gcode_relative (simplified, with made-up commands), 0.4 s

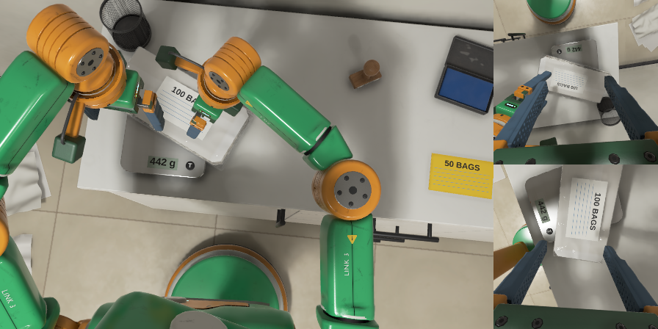R 434 18 182, 3 22 -97, 90 -43 -7, 80. L 379 113 323, -3 2 -100, 12 99 2, 80. Camera 218 -58 953, 16 0 -99, 5 -100 0

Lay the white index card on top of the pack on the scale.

M2
